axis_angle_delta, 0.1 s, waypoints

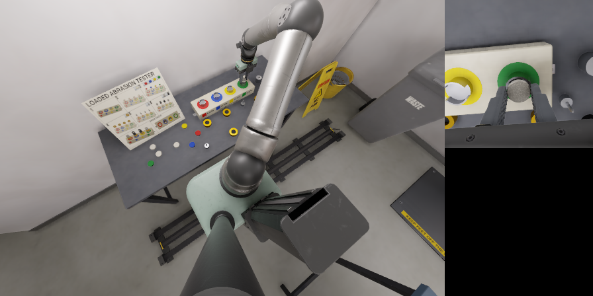R 506 -359 97, 0 0 -100, 0 -100 0, 32. Base. Camera -20 120 755, 31 -20 -93, -53 -85 0

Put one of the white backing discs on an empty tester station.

position: 0.1 0.0 -0.8; rotation: 0.23 0.19 -0.95 0.1; gripper: 3.0
